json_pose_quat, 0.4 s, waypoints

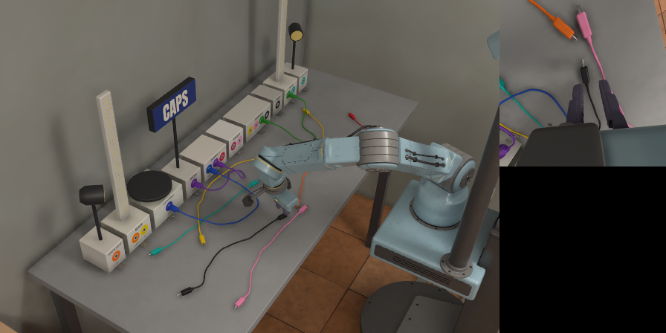R 452 291 54, -8 -22 -97, -94 35 0, 23. Base. Camera -167 1444 1286, 41 -65 -64, -84 -54 1
{"arm": {"position": [0.452, 0.291, 0.054], "rotation": [0.098, 0.568, -0.814, 0.069], "gripper": 0.023}, "base": [0.000, 0.000, 0.000]}

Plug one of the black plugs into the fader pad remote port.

{"arm": {"position": [0.455, 0.285, 0.015], "rotation": [0.102, 0.557, -0.821, 0.067]}, "base": [0.000, 0.000, -0.001]}
